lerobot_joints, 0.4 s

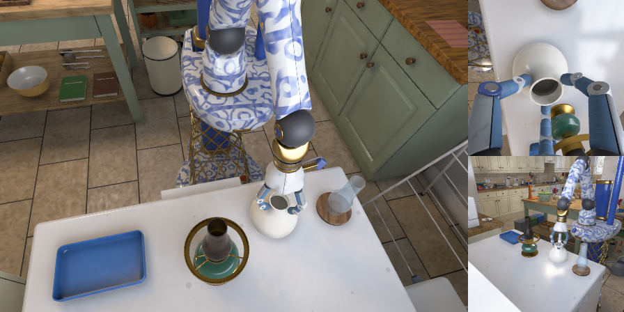R joints -5 25 6 115 -4 31 33, 506 83 91, 16 4 -99, 93 -34 14, 54, tips 0 -35 146, 31 17 147, -30 17 146. Torso joints 560. Base. Camera 767 -110 729, -54 13 -83, 15 99 6
{"j1.pos": -5.2, "j2.pos": 24.9, "j3.pos": 5.9, "j4.pos": 114.7, "j5.pos": -3.6, "j6.pos": 31.1, "j7.pos": 32.8, "grip.pos": 38, "thumb_x.pos": 0.0, "thumb_y.pos": -35.2, "thumb_z.pos": 146.4, "index_x.pos": 30.7, "index_y.pos": 16.9, "index_z.pos": 146.6, "middle_x.pos": -29.7, "middle_y.pos": 16.5, "middle_z.pos": 146.5, "t1.pos": 560.1, "forward.pos": 0.0, "left.pos": 0.0, "turn_left.pos": 0.0}

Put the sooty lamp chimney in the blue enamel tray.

{"j1.pos": -5.0, "j2.pos": 23.4, "j3.pos": 6.1, "j4.pos": 114.3, "j5.pos": -3.3, "j6.pos": 33.0, "j7.pos": 32.6, "grip.pos": 46, "thumb_x.pos": 0.0, "thumb_y.pos": -40.4, "thumb_z.pos": 146.4, "index_x.pos": 34.9, "index_y.pos": 19.9, "index_z.pos": 146.6, "middle_x.pos": -35.0, "middle_y.pos": 19.5, "middle_z.pos": 146.5, "t1.pos": 560.2, "forward.pos": 0.0, "left.pos": 0.0, "turn_left.pos": 0.0}
